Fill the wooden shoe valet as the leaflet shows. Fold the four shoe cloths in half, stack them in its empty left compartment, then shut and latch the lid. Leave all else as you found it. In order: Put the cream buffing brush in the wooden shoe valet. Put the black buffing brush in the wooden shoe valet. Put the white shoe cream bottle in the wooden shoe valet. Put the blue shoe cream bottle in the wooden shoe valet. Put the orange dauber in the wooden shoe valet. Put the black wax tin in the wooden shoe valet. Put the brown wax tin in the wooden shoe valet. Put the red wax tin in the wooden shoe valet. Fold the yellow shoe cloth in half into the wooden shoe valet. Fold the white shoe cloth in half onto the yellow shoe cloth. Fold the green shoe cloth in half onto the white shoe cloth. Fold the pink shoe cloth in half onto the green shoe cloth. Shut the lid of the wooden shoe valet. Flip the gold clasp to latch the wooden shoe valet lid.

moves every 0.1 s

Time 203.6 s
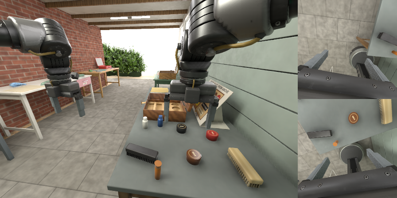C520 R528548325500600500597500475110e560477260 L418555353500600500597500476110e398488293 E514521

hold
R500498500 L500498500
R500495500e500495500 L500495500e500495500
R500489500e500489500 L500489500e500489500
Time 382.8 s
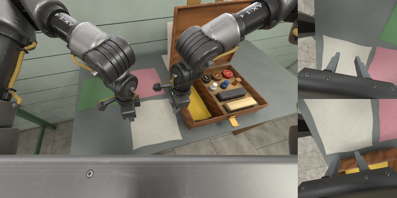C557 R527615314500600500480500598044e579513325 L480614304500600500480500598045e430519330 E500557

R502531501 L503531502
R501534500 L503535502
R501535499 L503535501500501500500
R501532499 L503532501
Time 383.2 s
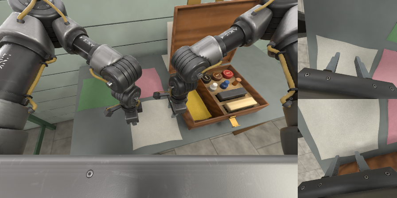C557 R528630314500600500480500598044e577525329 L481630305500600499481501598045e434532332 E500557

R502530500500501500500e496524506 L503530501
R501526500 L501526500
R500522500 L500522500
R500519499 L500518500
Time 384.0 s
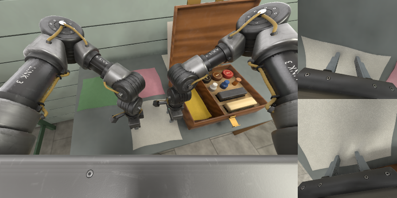C557 R528645314500600500481500598044e575540332 L482645305500600500481500598045e436547334 E500557

R500504500 L499503500
L499502500
hold
hold
R500502500500500500493 L499502500500500500493
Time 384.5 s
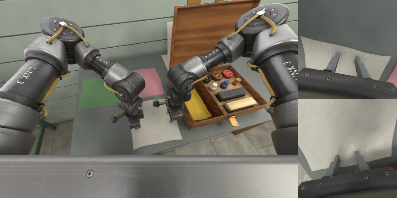C557 R528645314500600500481500598044e575540332 L482645305500600500481500598044e436548334 E500557

hold
hold
hold
R500502500500500500494 L500502500500500500494
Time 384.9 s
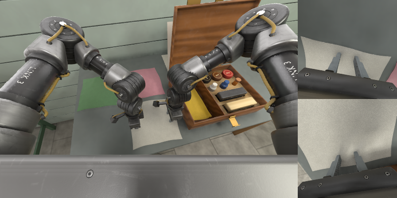C557 R528645314500600500481500598038e575540332 L482645305500600500481500598038e436548334 E500557

hold
hold
hold
R500502500500500500495 L499502500500500500495
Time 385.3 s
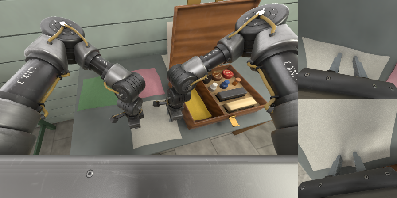C557 R528645314500600500481500598029e575540332 L482645305500600500481500598030e436548334 E500557

hold
hold
hold
R500502500500500500493 L499502500500500500493
hold
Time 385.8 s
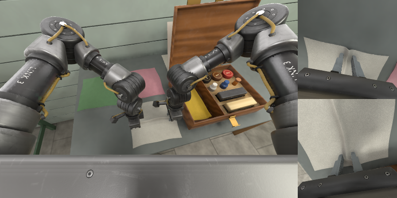C557 R528645314500600500481500598023e575540332 L482645305500600500481500598023e436548334 E500557

hold
hold
R500502501500500500495 L500502501500500500495
hold
hold
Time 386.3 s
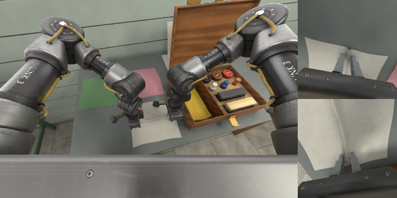C557 R528645314500600500481500598019e575540333 L482645305500600500481500598019e436548334 E500557

hold
R500502500500500500493 L500502500500500500493
hold
hold
hold
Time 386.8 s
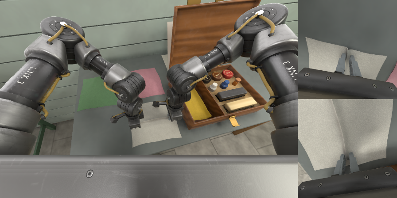C557 R528645314501600500481500598013e574540332 L482645305500600500481500598013e437548334 E500557

R500502501500500501495 L499502500499500500495
hold
hold
hold
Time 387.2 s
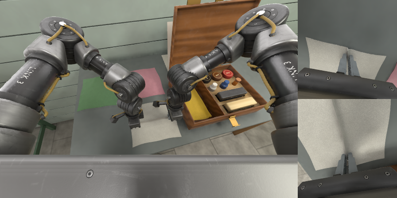C557 R528645314500600500481500598007e575540332 L482645305500600500481500598007e436548334 E500557

L499502500500500500495
hold
hold
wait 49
R500498501500501500500 L500499500500500501500
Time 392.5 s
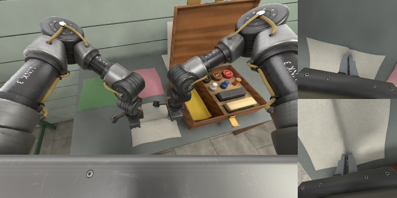C557 R528645314500600500481500598007e575540332 L482645305501600500481500598002e436548334 E500557

R500493501 L500494500
R500487500500501499495 L500488500500501501500
R500483499 L500483500
R500481499500500500500 L500481499
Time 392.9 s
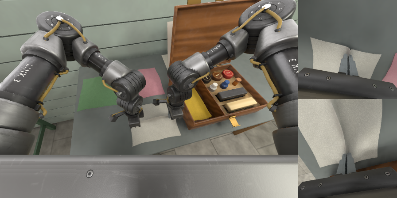C557 R528640314500600500482500598002e575536332 L482641305499600500482500598002e437544334 E500557

R500481500 L500480499
R500481501 L500481500
R500481500 L500481501
R500479499e501478495 L499479500
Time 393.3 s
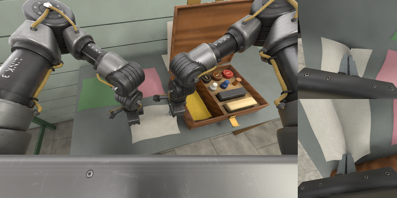C557 R528633314500600500482500598002e576530330 L482634305499600500482500598002e436536333 E500557

R500477499 L500477500
R500475499 L500476499
R500475500 L500475499
R500475501 L500475500
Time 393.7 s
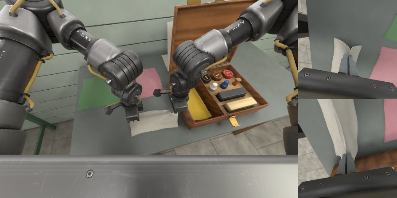C557 R528622314500600500482500598002e578520328 L482623305500600500482500598002e434527332 E500557

R500475500 L499475502e493475494
R497477500500502500500 L496477505499503500500e489477493
R494479500500505500500 L493479509499506500500
R490483501500509499500 L488483515500509500500
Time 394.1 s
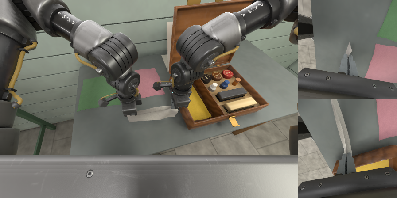C557 R527613314500600500485500599002e579512325 L480613307499600500486500599002e430518329 E500557

R486486502500512500500 L484486521500511500500
R484489502500514500500 L483489524500513500500
R484491501499514500500 L483491524500514500500
R483492501500514500500 L484492524500514500500
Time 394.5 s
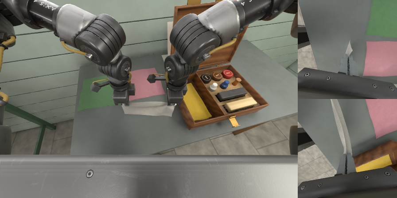C557 R521608315500600500504500600002e574508324 L474608316500600500503500600002e419516327 E500557

R483493501500513500500 L485492524500513500500
R482493501500513500500e484493498 L485493524500513500500
R481492501500514500500 L485493523501514501500
R481492502500514500500 L486492523501514501500e490487492
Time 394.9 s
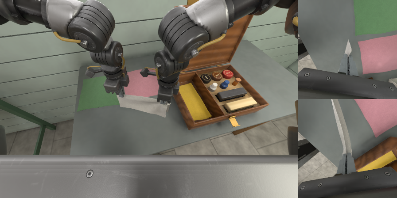C557 R515605315500600500520500598002e567506323 L468606325500600499520501598002e411515325 E500557

R481492502500514500500 L487491523500514500500e492483490
R481492502500514501500 L488491523500514500500e492486492
R480492501500513501500 L488492523500514500500e493493495
R478493502500513500500 L489492523500514500500e494495496
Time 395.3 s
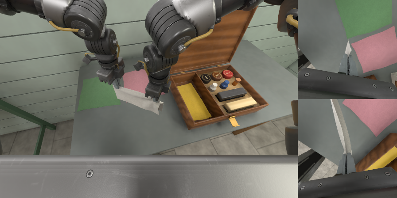C557 R506602316500600500541500591002e561505322 L463602335499600500541501591002e408510322 E500557

R478493503500514500500 L489493523500513500500e495496496
R478492503500514500500 L489492523501513500500
R478492503500514500500 L490492522501514500500
R477492503500514500500 L491492521500514500500
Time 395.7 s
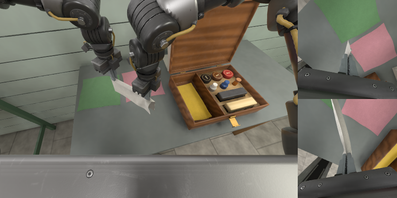C557 R497598317500600500559500581002e553504321 L458598345500600500558500581002e406508320 E500557

R477493503500513500500 L491493520500513500500
R481494503500510500500 L493494517500511500500
R486495502500508500500 L495495513500508500500
R493497501 L498497506500504501500
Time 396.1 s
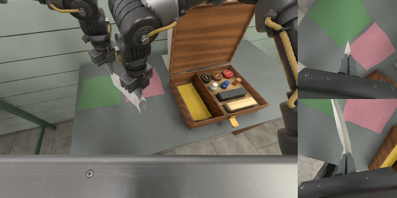C557 R489596318500600500569500572002e547504320 L456596351500600500569500572002e407507320 E500557

hold
hold
hold
hold
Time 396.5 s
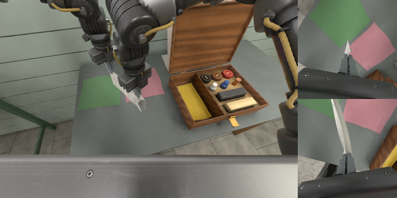C557 R488596319500600500571500570002e546504320 L455596352499600500571501571002e407506320 E500557

hold
L500500500500501500500
hold
hold
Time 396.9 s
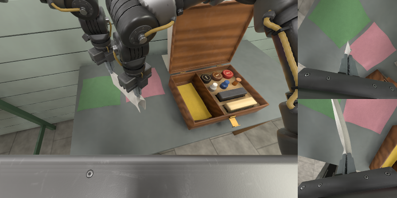C557 R488596319500600500571500570002e546504320 L455596352499600500571501570002e407506320 E500557

hold
hold
hold
hold
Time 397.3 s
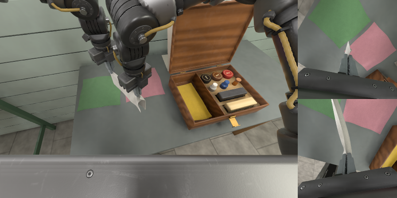C557 R488596319500600500571500570002e546504320 L455596352499600500571501570002e407506320 E500557

hold
hold
B500500497
B500500487
B500500473
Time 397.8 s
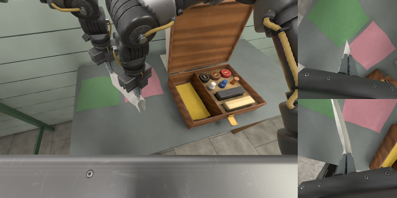C557 R488596319500600500571500570002e546504321 L455596352499600500571501570002e407506319 E500557

R502500500500501500500 L502500500500500500500 B500500459
L503500500 B500500447
L503499500 B500500437
R502500500 L502499500 B500500432
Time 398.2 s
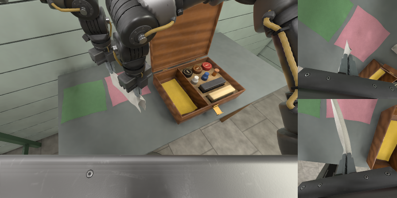C557 R488596319500600499572500570002e543504321 L456596352499600500571501570002e404506317 E500557

B500500427
B500500427
L501500500 B500500430
B500500435
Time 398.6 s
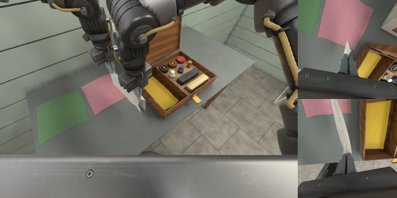C557 R488596319500600500572500570002e544504321 L456596352499600500571501570003e405506317 E500557

B500500443
B500500454
L498500499 B500500466
B500500481
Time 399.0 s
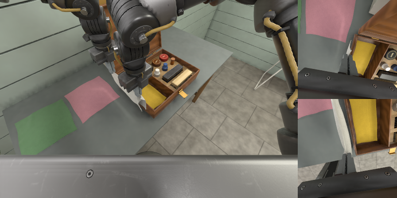C557 R488596319500600500572500570002e545504320 L455596352499600500571501570003e406506319 E500557

R498500499
L497499500
hold
hold
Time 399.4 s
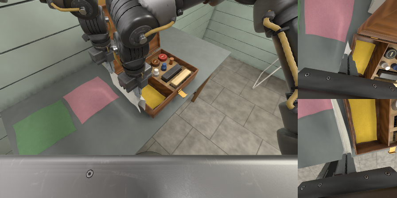C557 R488596319500600500572500570002e546504320 L455596352499600500571501570003e407506320 E500557

L501500500
hold
hold
hold
